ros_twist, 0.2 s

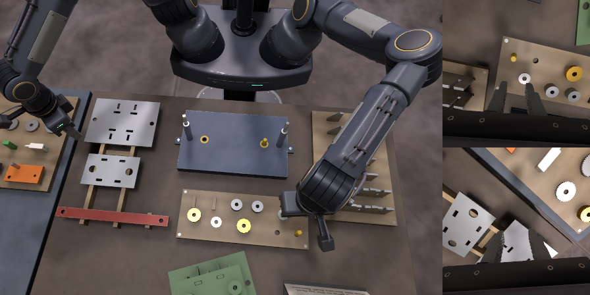R 435 -434 91, -4 4 -100, -70 -71 0, 40. L 601 168 80, 0 0 -100, 14 -99 0, 30. Base. Camera 765 11 801, -40 -5 -91, -10 100 -2

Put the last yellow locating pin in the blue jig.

right_twist: {linear: {x: 0.000, y: 0.000, z: 0.000}, angular: {x: 0.00, y: 0.00, z: 0.00}}
right_gripper: {position: 0.040}
left_twist: {linear: {x: 0.116, y: 0.044, z: -0.023}, angular: {x: 0.01, y: -0.03, z: 0.61}}
left_gripper: {position: 0.030}
cmd_vel: {linear: {x: 0.000, y: 0.000}, angular: {z: 0.00}}
